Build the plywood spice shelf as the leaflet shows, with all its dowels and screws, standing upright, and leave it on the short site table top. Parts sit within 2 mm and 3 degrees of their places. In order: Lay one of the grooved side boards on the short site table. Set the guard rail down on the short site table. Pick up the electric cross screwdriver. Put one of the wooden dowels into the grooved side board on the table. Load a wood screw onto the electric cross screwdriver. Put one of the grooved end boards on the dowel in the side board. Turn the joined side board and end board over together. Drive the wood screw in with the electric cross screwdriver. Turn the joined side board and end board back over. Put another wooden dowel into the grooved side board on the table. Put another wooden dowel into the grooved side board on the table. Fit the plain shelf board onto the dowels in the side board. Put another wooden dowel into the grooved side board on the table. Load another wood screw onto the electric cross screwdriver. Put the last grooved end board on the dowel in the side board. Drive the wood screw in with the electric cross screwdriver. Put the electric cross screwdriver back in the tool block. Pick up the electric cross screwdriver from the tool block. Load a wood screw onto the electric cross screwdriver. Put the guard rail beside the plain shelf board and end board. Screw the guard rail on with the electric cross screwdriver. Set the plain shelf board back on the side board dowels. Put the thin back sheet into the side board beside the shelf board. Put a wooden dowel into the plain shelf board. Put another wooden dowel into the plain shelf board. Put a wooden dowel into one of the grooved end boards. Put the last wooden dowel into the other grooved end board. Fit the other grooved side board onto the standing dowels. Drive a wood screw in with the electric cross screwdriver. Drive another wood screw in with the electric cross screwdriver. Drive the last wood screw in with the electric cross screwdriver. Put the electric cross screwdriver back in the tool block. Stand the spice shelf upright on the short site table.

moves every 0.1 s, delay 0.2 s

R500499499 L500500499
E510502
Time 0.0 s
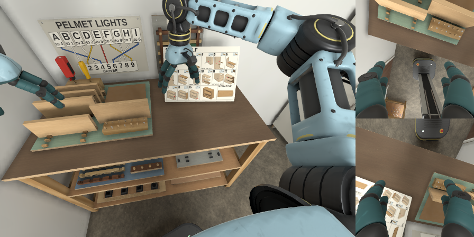C548 R501573362500600500411500455112t519434631i519566631m481566631r481434631e567529324 L407561316500600500589500545112t519566631i519434631m481434631r481566631e393523242 E474548

E535506
E565511
L501499498 E588514
E590515
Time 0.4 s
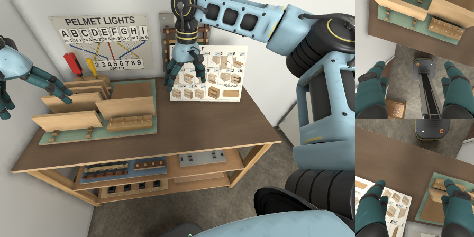C548 R506573362500600500409500459112t519434631i519566631m481566631r481434631e571529322 L411561320500600500591500541112t519566631i519434631m481434631r481566631e394523247 E476548

L500499498 E571511
hold
R500500498
hold
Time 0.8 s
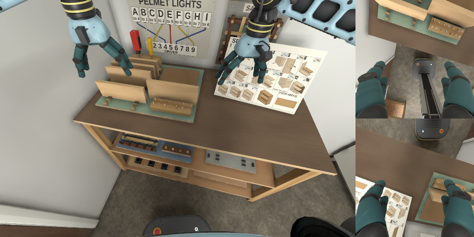C552 R554571351500600500400500496112t519434631i519566631m481566631r481434631e599528290 L450560347500600500600500505112t519566631i519434631m481434631r481566631e407522286 E498552

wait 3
R500499499
L500499499t500488500i500512500m500512500r500488500
L500497499
Lt500489500i500511500m500511500r500489500
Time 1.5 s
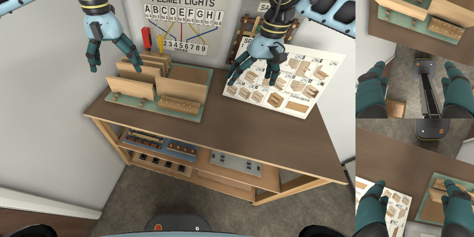C552 R559571349500600500400500500112t519434631i519566631m481566631r481434631e601528286 L454560349500600500600500501112t519566631i519434631m481434631r481566631e409522289 E500552

Lt500489499i500510499m500510499r500490499
Lt500489500i500511500m500511500r500489500
Lt500489500i500511500m500511500r500489500
Lt500488500i500512500m500512500r500488500
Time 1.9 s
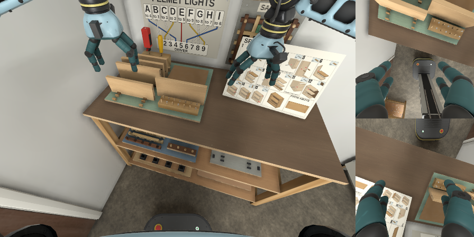C552 R559571349500600500400500500112t519434631i519566631m481566631r481434631e601528286 L454559349500600500600500501092t519554631i519446631m481446631r481554631e409522290 E500552

Lt500488500i500511500m500511500r500488500
Lt500488500i500511500m500511500r500489500
L500499498t500488500i500512500m500512500r500488500
L499499497t500495500i500512500m500512500r500488500
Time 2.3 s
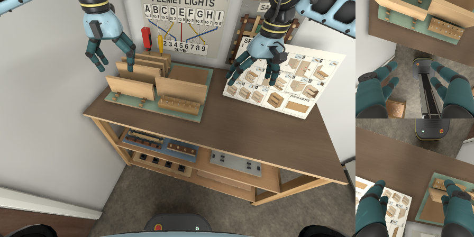C552 R559571349500600500400500500112t519434631i519566631m481566631r481434631e601528286 L454559349500600500600500501065t519539631i519458631m481458631r481542631e409522290 E500552

Lt500495500i500505500m500505500r500495500
L499499498i500505500m500505500r500495500
Lt500492498i500510497m500510497r500490497
Lt500499500i500502500m500502500r500498500
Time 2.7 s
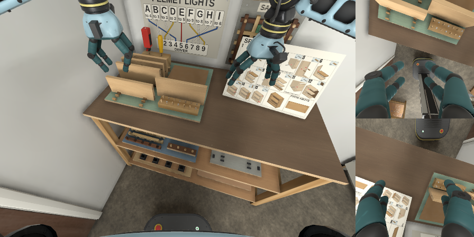C552 R559571349500600500400500500112t519434631i519566631m481566631r481434631e601528286 L454559349500600500600500501041t519528631i519471631m481471631r481529631e409522289 E500552

Li500501500m500501500r500499500
B500500499
B504501492
Lr500501500 B512504480
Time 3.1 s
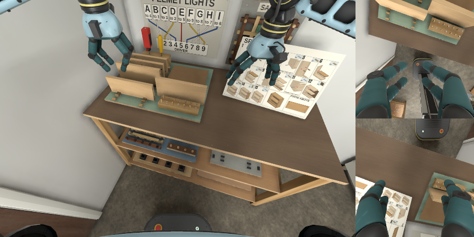C552 R559571349500600500400500500112t519434631i519566631m481566631r481434631e601528286 L454559349500600500600500501032t519524631i519476631m481476631r481524631e409522289 E500552

B520507465
B527508451
B534510440
B539511432
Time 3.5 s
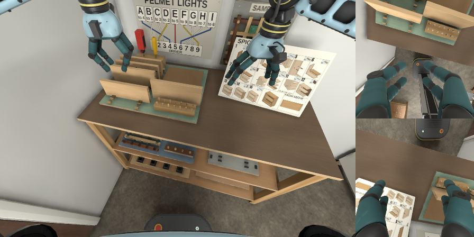C552 R559571350500600500400500499112t519434631i519566631m481566631r481434631e601528288 L454559350500600500600500501033t519525631i519475631m481475631r481525631e409522291 E500552

B542511427
B542511425
B541512427
B539511431
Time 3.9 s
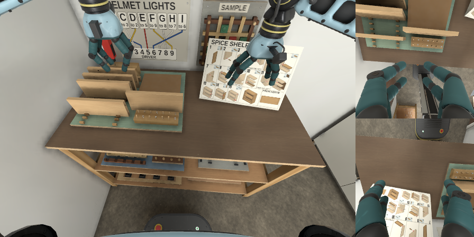C552 R559571349500600500400500500112t519434631i519566631m481566631r481434631e602528286 L454559349500600500600500501033t519525631i519475631m481475631r481525631e410522290 E500552

B535510439
B528508450
B520506463
B512504478
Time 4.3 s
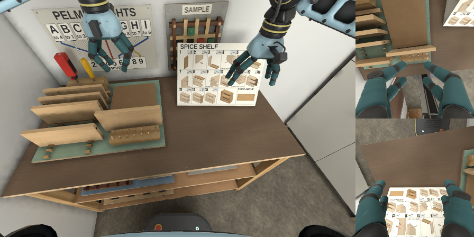C552 R559571349500600500400500500112t519434631i519566631m481566631r481434631e602528286 L454559349500600500600500501033t519525631i519475631m481475631r481525631e409521289 E500552

B505502491
hold
hold
hold
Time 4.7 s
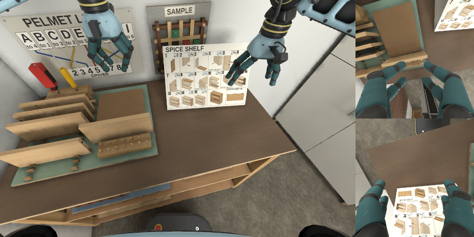C552 R558571348500600500400500500112t519434631i519566631m481566631r481434631e602528285 L454559348500600500600500501033t519525631i519475631m481475631r481525631e409521288 E500552

hold
R500500500 L491504500500495500500
L480508499500488500500
L466515498500480500500
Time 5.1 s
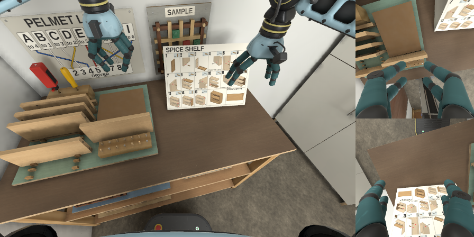C552 R559571349500600500400500499112t519434631i519566631m481566631r481434631e601528286 L454559349500600500600500501033t519525631i519475631m481475631r481525631e409522289 E500552

L455520498500474500500
L449523499500470500500
L446524500500468500500
L447524500500468500500
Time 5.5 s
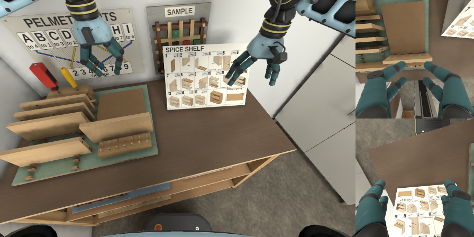C552 R559571349500600500400500500112t519434631i519566631m481566631r481434631e601528286 L447562349500600500599500516034t519525631i519475631m481475631r481525631e403524286 E500552

L447524499500468501500
L447523499500468501500e482510485
L447523499500468501500
L447523499500468500500
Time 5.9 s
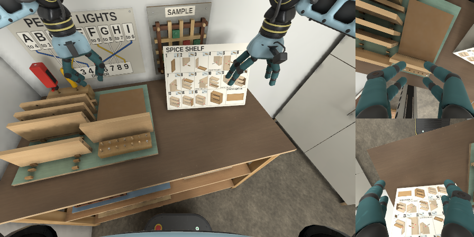C552 R559571349500600500400500500112t519434631i519566631m481566631r481434631e602528286 L426572349501600500583499556034t519525631i519475631m481475631r481525631e394529281 E500552

L447524499500468500500
L447524500500468501500
L448524500500468501500
L448524500500468501500
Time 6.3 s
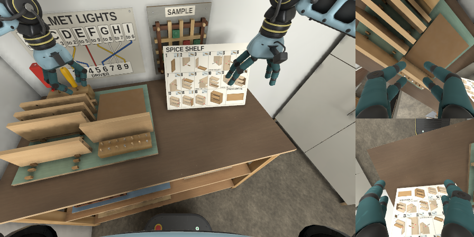C552 R559571349500600500400500500112t519434631i519566631m481566631r481434631e602528286 L410579349501600500560500580034t519525631i519475631m481475631r481525631e388533275 E500552

L448523499500468501500
L448523499500468501500
L448524499500468501500
L451526499501470501500
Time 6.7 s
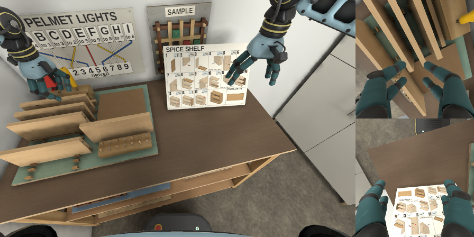C552 R559571349500600500400500500112t519434631i519566631m481566631r481434631e602528286 L389589350501600499520500598034t519525631i519475631m481475631r481525631e385537273 E500552

L457527500501474501500
L471524500501483501500
L486520500e504503506
L497512499500497501500e503501504
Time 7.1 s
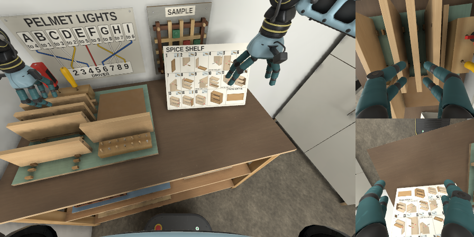C552 R559571349500600500400500500112t519434631i519566631m481566631r481434631e602528286 L374597350501600499487501599034t519525631i519475631m481475631r481525631e385541274 E500552

hold
hold
hold
hold
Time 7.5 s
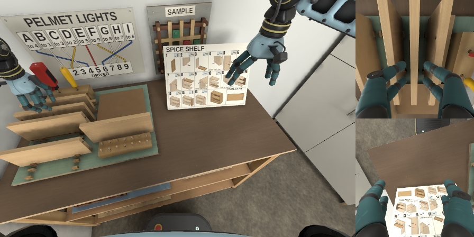C552 R559571349500600500400500500112t519434631i519566631m481566631r481434631e602528286 L368603350501600500476501597034t519525631i519475631m481475631r481525631e386542275 E500552

hold
hold
L502498499
hold
hold
L502499499
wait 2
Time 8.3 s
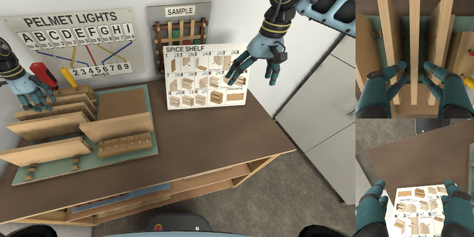C552 R559571349500600500400500500112t519434631i519566631m481566631r481434631e602528286 L368603350500600500476501597034t519525631i519475631m481475631r481525631e386542275 E500552

L500510498
L500520497501501501500
L500527497
L500526498
L500518498
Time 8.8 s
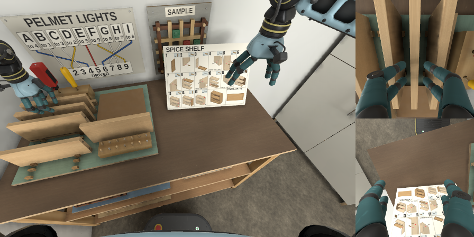C552 R559571349500600500400500500112t519434631i519566631m481566631r481434631e602528286 L368607350500600500477500597034t519525631i519475631m481475631r481525631e386543275 E500552

hold
hold
L501499499t500495500i500505500m500505500r500495500
hold
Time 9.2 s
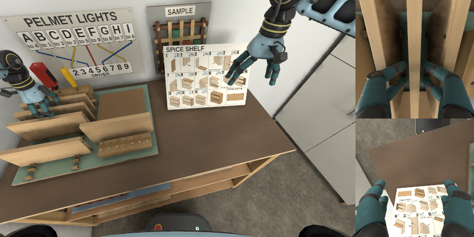C552 R559571349500600500400500500112t519434631i519566631m481566631r481434631e602528286 L368613349500600500477500597034t519525631i519475631m481475631r481525631e385546275 E500552

Lt500495500i500505500m500505500
Lt500495500i500505500m500505500r500495500
Lt500495500i500505500m500505500r500495500
Lt500495500i500505500m500505500r500495500
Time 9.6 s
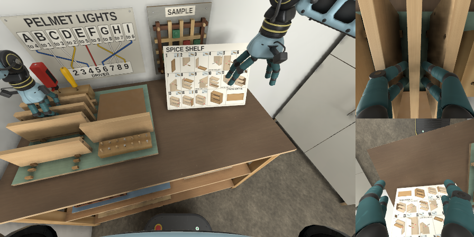C552 R559571349500600500400500500112t519434631i519566631m481566631r481434631e602528286 L368614350500600500477500597025t519521631i519480631m481480631r481521631e385546275 E500552

Lt500495500i500505500m500505500r500495500
Lt500495500i500502500m500505500r500495500
Lt500498499m500502499r500499499
Lt500483492i500526487m500525487r500476488
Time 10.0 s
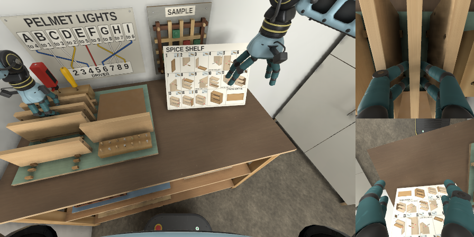C552 R559571349500600500400500500112t519434631i519566631m481566631r481434631e602528286 L368613350500600500477500597015t519515632i519484631m481484631r481516631e385546275 E500552

Lt500470480i500544467m500543467r500458468
Lt500462470i500551449m500550449r500450451
Lt500463472m500549451r500452452
Lt500464473r500452453
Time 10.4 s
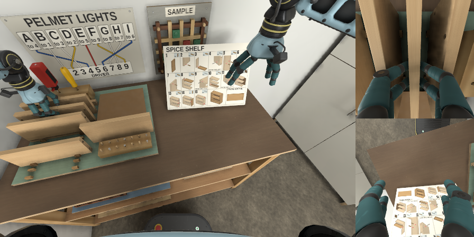C552 R559571349500600500400500500112t519434631i519566631m481566631r481434631e602528286 L368614350500600500477500597011t519513630i519486631m481486631r481514630e385546275 E500552

hold
hold
hold
hold
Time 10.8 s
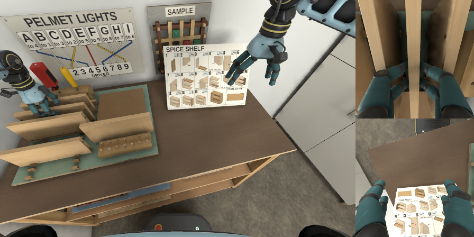C552 R559571349500600500400500500112t519434631i519566631m481566631r481434631e602528286 L368614350500600500477500597010t519512630i519486631m481486630r481513630e385546275 E500552

hold
hold
L501497498
hold
